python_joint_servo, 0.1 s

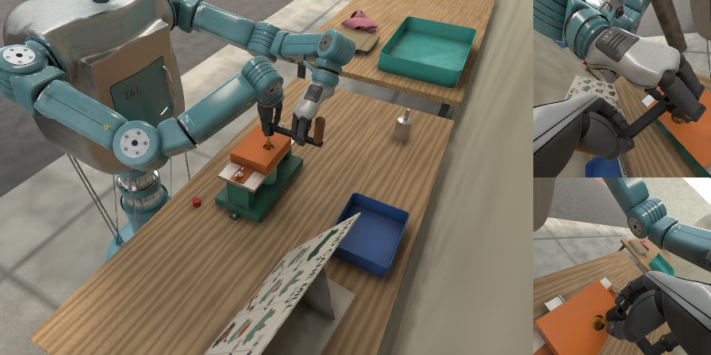R joints 76 2 -54 73 81 -86 -38, 482 80 223, 0 0 -100, -17 99 0, 31, tips 15 23 125, 24 70 126, 5 69 125. L joints 79 14 -46 58 84 -92 -54, 576 78 226, -3 0 -100, 1 100 0, 12, tips 15 -34 124, 21 -61 125, 5 -62 124. Torso joints 309. Base. Camera 851 -625 797, -34 64 -69, 88 48 1
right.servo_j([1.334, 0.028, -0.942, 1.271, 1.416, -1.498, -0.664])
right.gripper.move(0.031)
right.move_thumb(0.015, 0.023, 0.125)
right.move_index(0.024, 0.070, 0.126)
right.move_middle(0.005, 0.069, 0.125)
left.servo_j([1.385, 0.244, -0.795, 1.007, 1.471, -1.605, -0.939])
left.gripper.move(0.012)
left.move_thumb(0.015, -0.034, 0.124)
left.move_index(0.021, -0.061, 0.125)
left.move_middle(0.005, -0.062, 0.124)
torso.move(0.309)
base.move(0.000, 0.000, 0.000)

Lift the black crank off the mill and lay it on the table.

right.servo_j([1.366, 0.026, -0.924, 1.276, 1.432, -1.526, -0.643])
right.gripper.move(0.053)
right.move_thumb(0.015, 0.013, 0.124)
right.move_index(0.024, 0.081, 0.126)
right.move_middle(0.006, 0.081, 0.125)
left.servo_j([1.386, 0.245, -0.795, 1.010, 1.472, -1.606, -0.936])
left.gripper.move(0.000)
left.move_thumb(0.017, -0.059, 0.114)
left.move_index(0.020, -0.044, 0.118)
left.move_middle(0.004, -0.052, 0.119)
